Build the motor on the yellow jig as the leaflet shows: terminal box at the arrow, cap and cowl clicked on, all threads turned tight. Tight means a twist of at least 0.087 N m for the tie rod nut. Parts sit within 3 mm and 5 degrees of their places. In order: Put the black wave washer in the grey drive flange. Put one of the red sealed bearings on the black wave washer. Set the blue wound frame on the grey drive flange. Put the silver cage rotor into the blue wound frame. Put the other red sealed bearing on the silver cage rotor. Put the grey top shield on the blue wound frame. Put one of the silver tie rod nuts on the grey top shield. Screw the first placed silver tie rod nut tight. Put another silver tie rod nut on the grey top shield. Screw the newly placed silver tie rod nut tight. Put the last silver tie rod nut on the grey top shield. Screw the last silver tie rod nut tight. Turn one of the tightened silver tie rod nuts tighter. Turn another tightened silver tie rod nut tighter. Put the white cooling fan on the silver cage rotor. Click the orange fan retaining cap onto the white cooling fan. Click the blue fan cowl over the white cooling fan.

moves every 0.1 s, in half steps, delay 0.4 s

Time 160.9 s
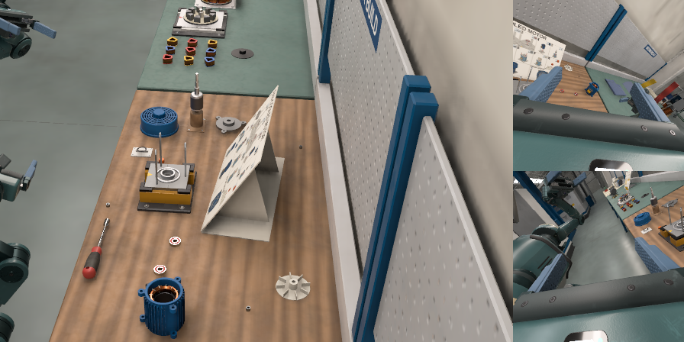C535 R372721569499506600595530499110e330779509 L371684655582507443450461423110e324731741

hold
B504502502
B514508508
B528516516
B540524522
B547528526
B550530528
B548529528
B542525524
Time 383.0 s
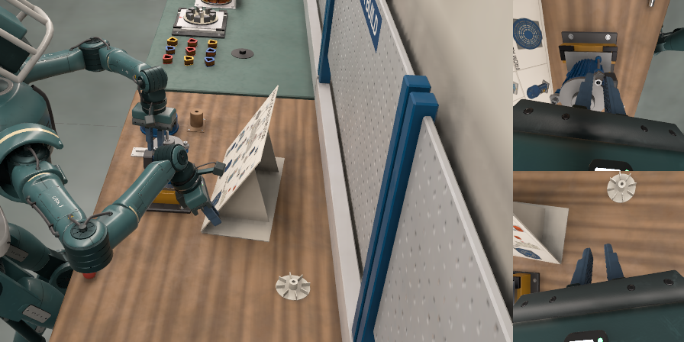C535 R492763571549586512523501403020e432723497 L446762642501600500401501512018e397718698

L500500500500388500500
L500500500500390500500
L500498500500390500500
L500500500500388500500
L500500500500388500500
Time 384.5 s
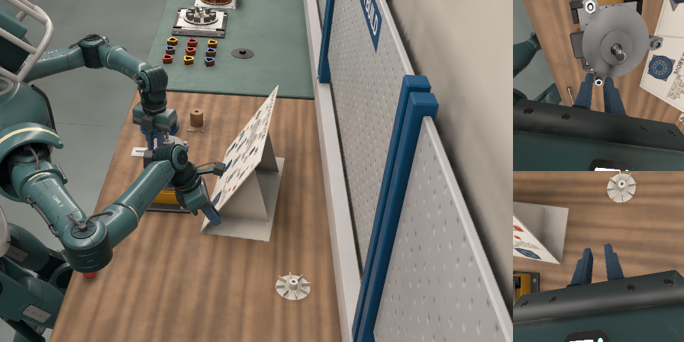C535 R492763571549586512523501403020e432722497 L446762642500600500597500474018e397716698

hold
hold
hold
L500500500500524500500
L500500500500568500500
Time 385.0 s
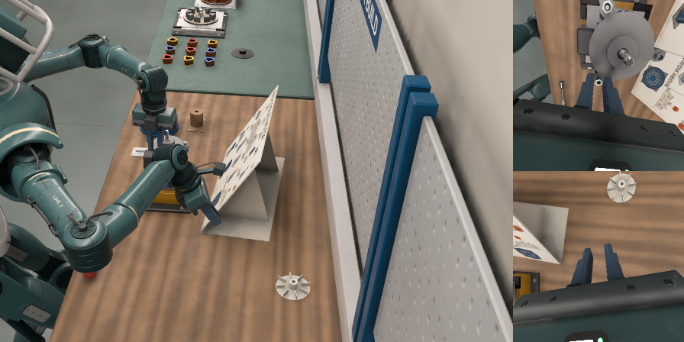C535 R492763571549586512523501403020e432722497 L446762642500600500599500485011e397716698

L500500500500600500500
L500500500500610500500
L500500500500610500500
L500500500500610500500
L500500500500612500500
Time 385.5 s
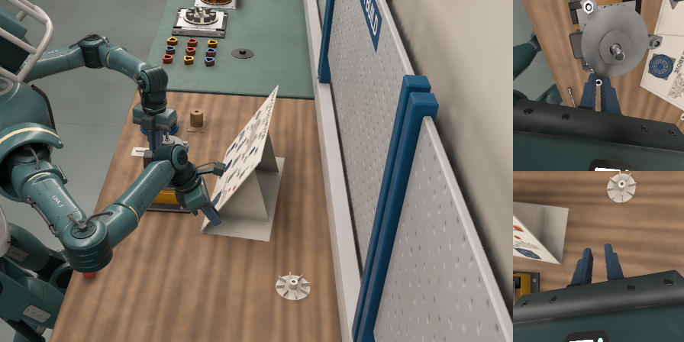C535 R492763571549586512523501403020e432722497 L446762642500600500590500455009e397716698

L500500500500612500500
L500500500500612500500
L500500500500610500500
L500500500500610500500
L500500500500612500500
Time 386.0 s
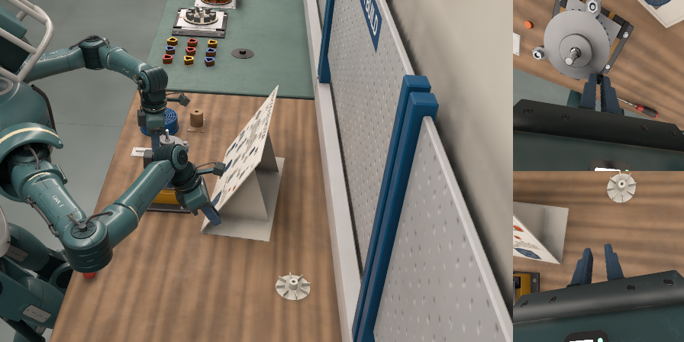C535 R492763571549586512523501403020e432722497 L446762642500600500510500401009e397717698

L500500500500612500500
L500500500500612500500
L500500500500610500500
L500500500500610500500
L500500500500612500500
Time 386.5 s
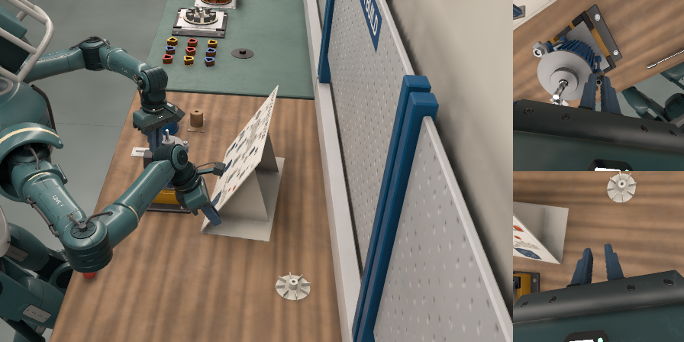C535 R492763571549586512523501403020e432722497 L446762642500600500422500438009e397718698

L500500500500612500500
L500500500500612500500
L500500500500612500500
L500500500500610500500
L500500500500610500500
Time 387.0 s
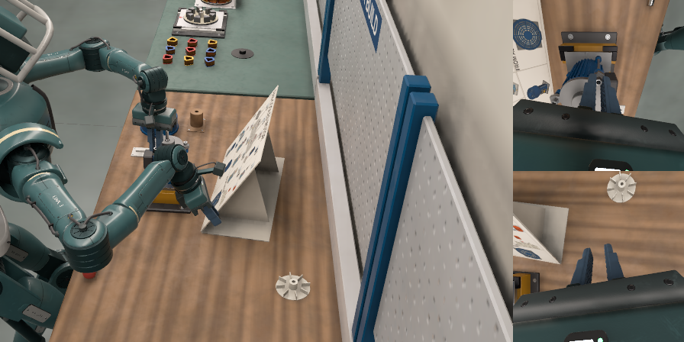C535 R492763571549586512523501403020e432722497 L446762642501600500406501533009e397718698

L500500500500612500500
L500500500500612500500
L500500500500610500500
L500500500500610502500
L500500500500588502500
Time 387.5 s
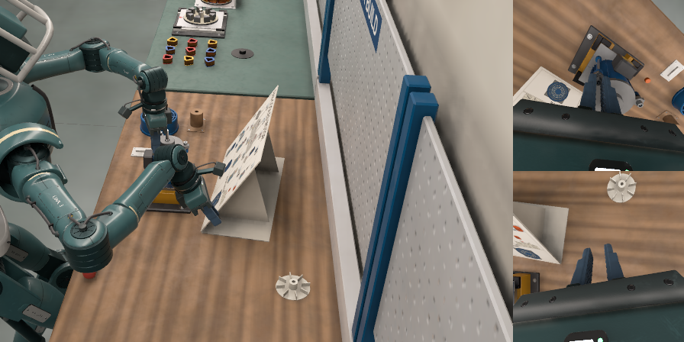C535 R492763571549586512523501403020e432722497 L446762642501600500477500597009e397719698

L500500500500546500500
hold
hold
L500500500500498500510
L500500500500500500509
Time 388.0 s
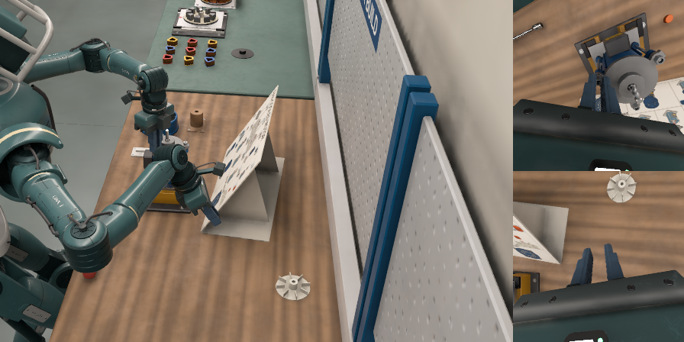C535 R492763571549586512523501403020e432722497 L446762642500600500561500579009e397719698

L500500500500500500500
hold
L500500500500492500500
L500500500500456500500
L500500500500414500500
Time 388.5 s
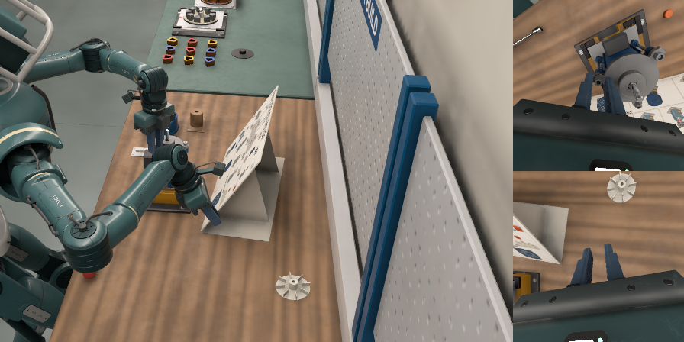C535 R492763571549586512523501403020e432722497 L446762642500600500563500578018e397719698

L500500500500392500500e500506500
L500500500500390500500
L500500500500390500500
L500498500500388500500
L500500500500388500500
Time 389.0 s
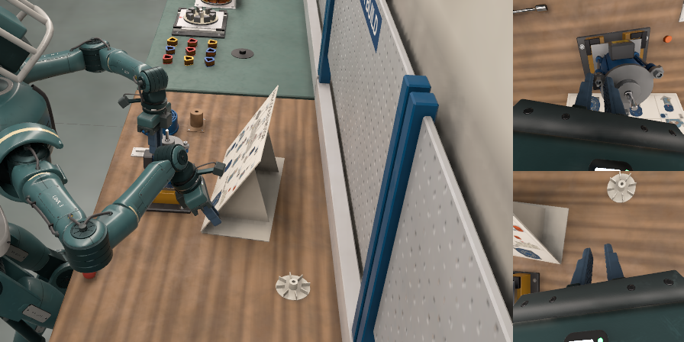C535 R492763571549586512523501403020e432722497 L446762642500600500526500597018e397719698

L500500500500388500500
L500500500500390500500
L500500500500390500500
L500500500500388500500
L500500500500388498500
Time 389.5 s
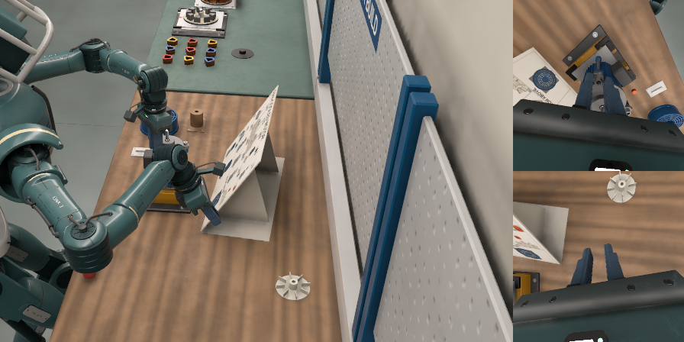C535 R492763571549586512523501403020e432723497 L446762642500600500432500574018e397719698

L500500502500388498500
L500500502500390500500
L500500500500390500500
L500500498500388500500
L500500498500388500500
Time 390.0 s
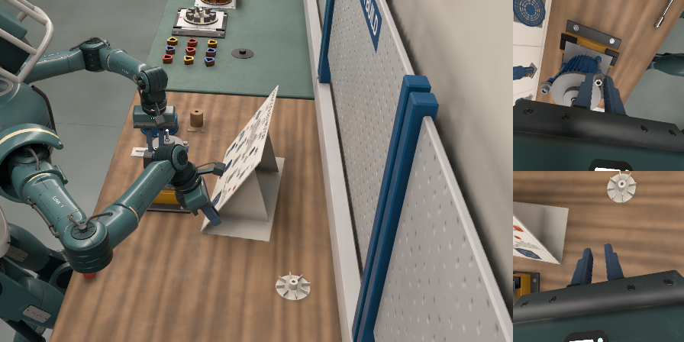C535 R492763571549586512523501403020e432723497 L446762642501600500404501472018e397718698

L500500500500390500500
L500500500500390500500
L500500500500388500500
L500500500500388500500e500504500
L500500500500388500500
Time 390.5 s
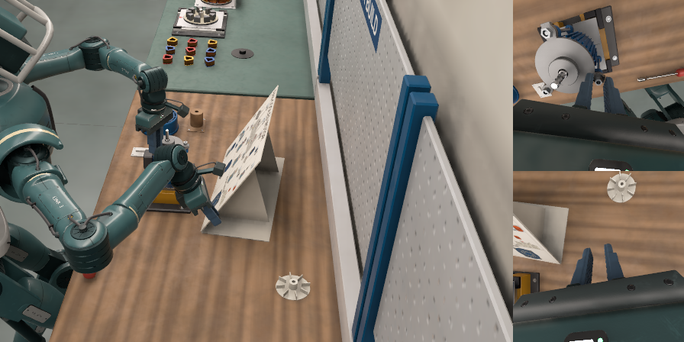C535 R492763571549586512523501403020e432723497 L446762642500600500462500407018e397718698

L500500500500388500500
L500500500500390500500
L500500500500390500500
L500500500500396500500
L500500500500432500500
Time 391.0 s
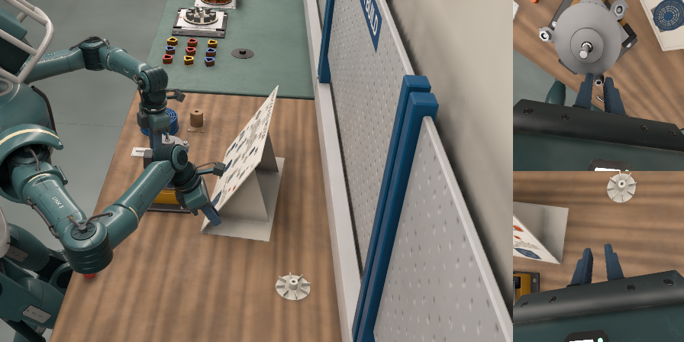C535 R492763571549586512523501403020e432723497 L446762642500600500566500425018e397717698

hold
hold
L500500500500500500482
hold
hold
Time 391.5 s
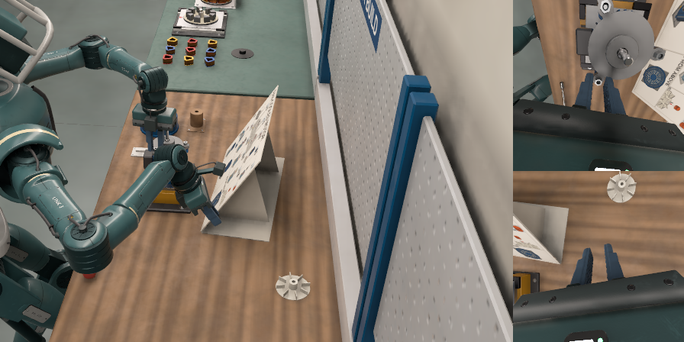C535 R492763571549586512523501403020e432723497 L446762642500600500599500485018e397716698

hold
L500500500500508500500
L500500500500546500500
L500500500500586500500
L500500500500606500500
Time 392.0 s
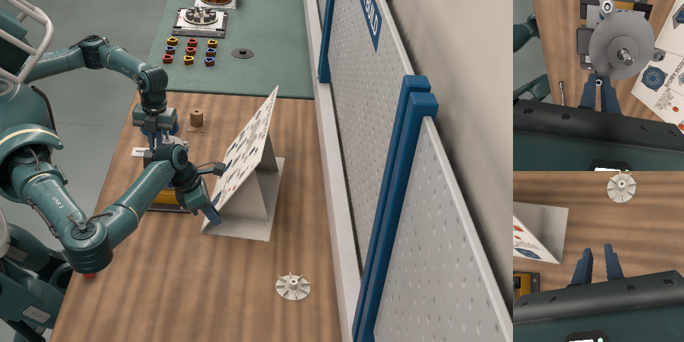C535 R492763571549586512523501403020e432723497 L446762642500600500599500485009e397716698

L500500500500610500500
L500500500500612500500
L500500500500612500500
L500500500500610500500
L500500500500610500500
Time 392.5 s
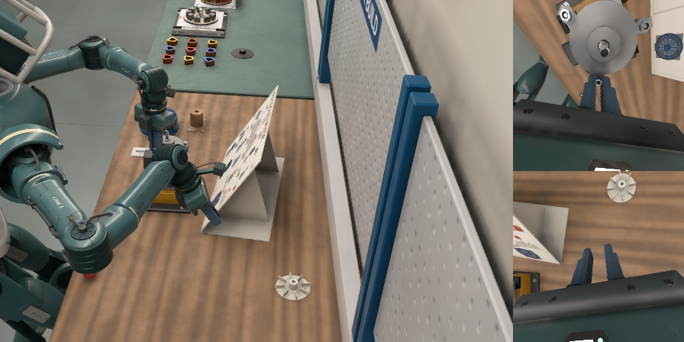C535 R492763571549586512523501403020e432723497 L446762642500600500573500431009e397717698

L500500500500612500500
L500500500500612500500
L500500500500612500500
L500500500500612500500
L500500500500610500500
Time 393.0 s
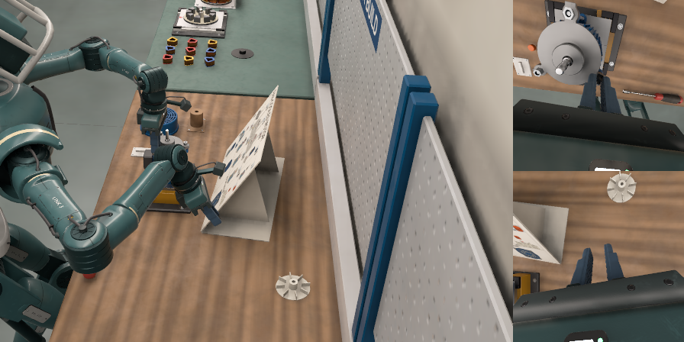C535 R492763571549586512523501403020e432723497 L446762642500600500481500402009e397718698

L500500500500610500500
L500500500500612500500
L500500500500612500500
L500500500500610500500
L500500500500610502500
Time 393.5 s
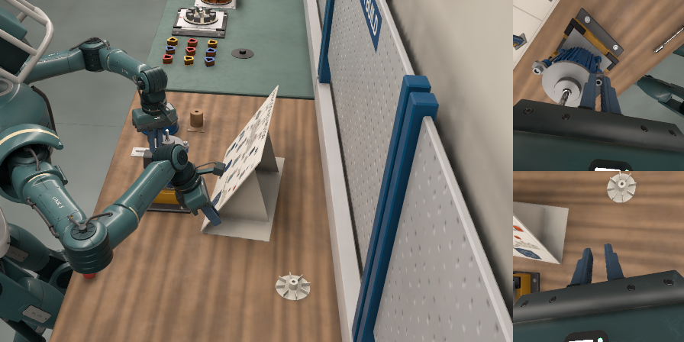C535 R492763571549586512523501403020e432723497 L446762642501600500404501473009e397719698

L500500500500612502500
L500500500500612500500
L500500500500612500500
L500500500500610500500
L500500500500610500500
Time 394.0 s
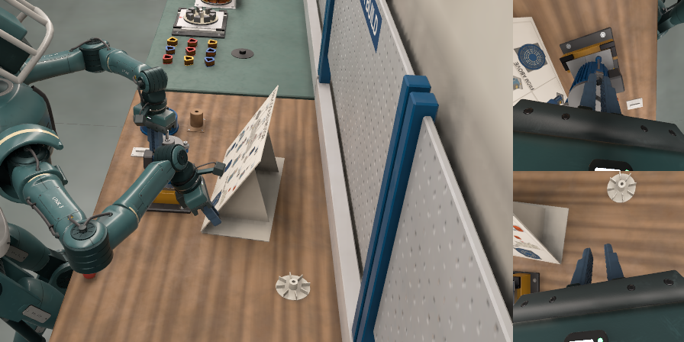C535 R492763571549586512523501403020e432723497 L446763642501600500420501559009e397719698

L500500500500612500500
L500500500500612500500
L500500500500604500500
L500500500500566500500
L500500500500526500500
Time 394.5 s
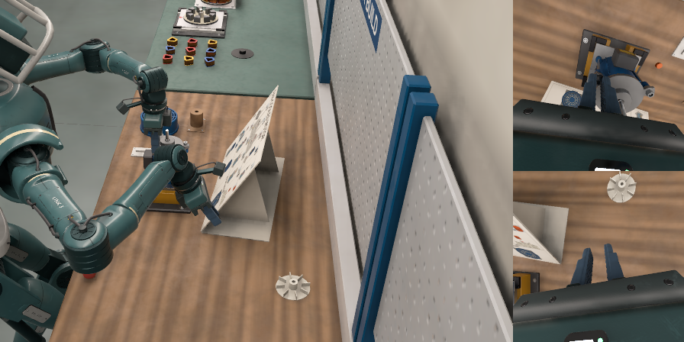C535 R492763571549586512523501403020e432723497 L446763642501600499507501600009e397720698

hold
hold
L500500500500500500510
L500500500500500500509
hold
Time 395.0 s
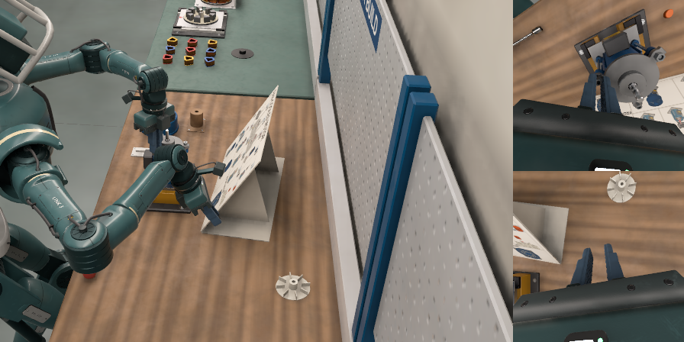C535 R492763571549586512523501403020e432723497 L446763642500600499563500578009e397720698

hold
L500500500500492500500
L500500500500454500500
L500500500500414500500
L500500500500394500500
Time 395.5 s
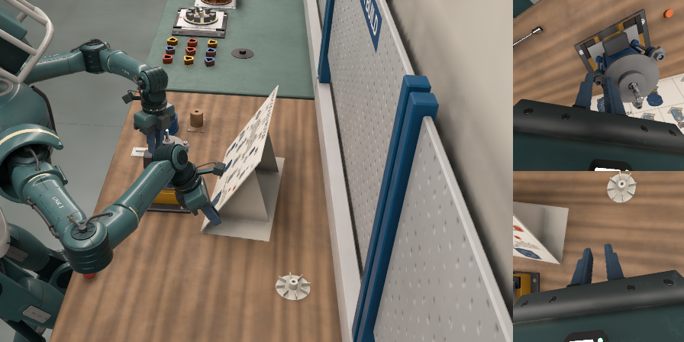C535 R492763571549586512523501403020e432723497 L446763642500600499563500578018e397720698

L500500500500390500500
L500500500500388500500
L500500500500388500500
L500500500500390500500
L500498500500390500500
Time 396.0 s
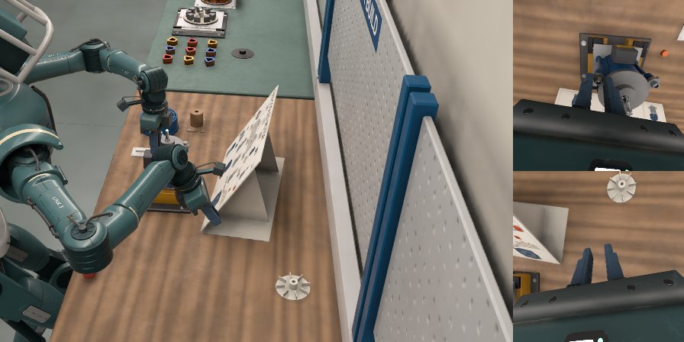C535 R492763571549586512523501403020e432723497 L447763642501600499497501600018e397719698

L500498500500388500500
L500500500500388500500
L500500500500388500500e500504500
L500500500500390500500
L500500500500390500500
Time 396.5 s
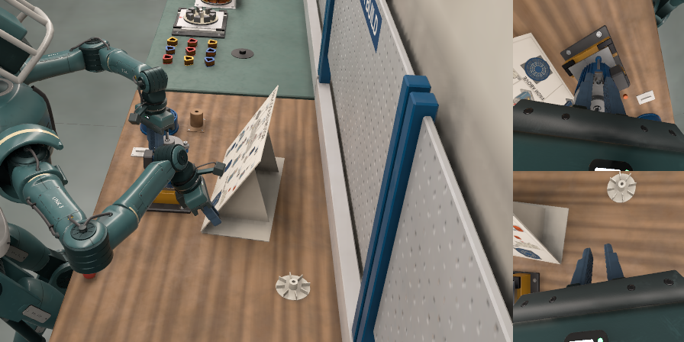C535 R492763571549586512523501403020e432723497 L446762642501600500419501559018e397719698

L500500500500388500500
L500500500500388498500
L500500502500388498500
L500500500500390500500
L500500500500390500500
